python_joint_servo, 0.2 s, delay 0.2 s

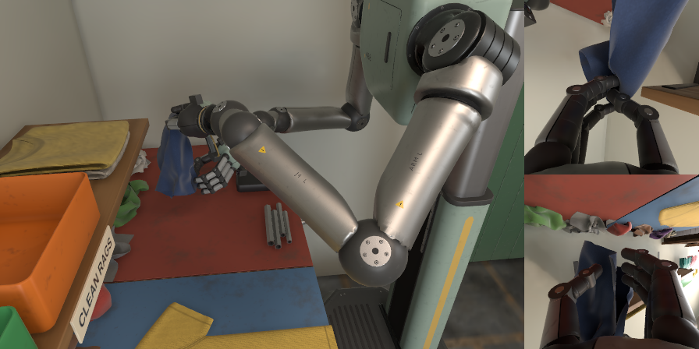R joints -5 12 -18 115 -23 -34 -73, 562 -16 959, 75 55 -37, -59 81 -1, 27, tips 0 -23 144, 23 22 146, 0 22 146, -23 22 146. L joints 34 35 -35 118 -42 -22 -26, 587 -18 1133, 54 -78 -31, 82 57 -1, 0, tips 0 2 143, 23 2 143, 0 -13 148, -23 2 143. Torso joints 811. Base. Camera 444 830 1511, -5 -84 -54, -100 7 -3
right.servo_j([-0.081, 0.214, -0.315, 2.005, -0.410, -0.593, -1.279])
right.gripper.move(0.027)
right.move_thumb(0.000, -0.023, 0.144)
right.move_index(0.023, 0.022, 0.146)
right.move_middle(0.000, 0.022, 0.146)
right.move_ring(-0.023, 0.022, 0.146)
left.servo_j([0.600, 0.617, -0.617, 2.053, -0.737, -0.375, -0.460])
left.gripper.move(0.000)
left.move_thumb(0.000, 0.002, 0.143)
left.move_index(0.023, 0.002, 0.143)
left.move_middle(0.000, -0.013, 0.148)
left.move_ring(-0.023, 0.002, 0.143)
torso.move(0.811)
base.move(0.000, 0.000, 0.000)

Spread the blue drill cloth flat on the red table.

right.servo_j([-0.075, 0.211, -0.318, 1.994, -0.407, -0.590, -1.283])
right.gripper.move(0.022)
right.move_thumb(0.000, -0.018, 0.143)
right.move_index(0.023, 0.020, 0.145)
right.move_middle(0.000, 0.019, 0.145)
right.move_ring(-0.023, 0.019, 0.146)
left.move_thumb(0.000, -0.009, 0.137)
left.move_index(0.023, 0.003, 0.143)
left.move_middle(0.000, 0.003, 0.142)
left.move_ring(-0.023, 0.002, 0.142)
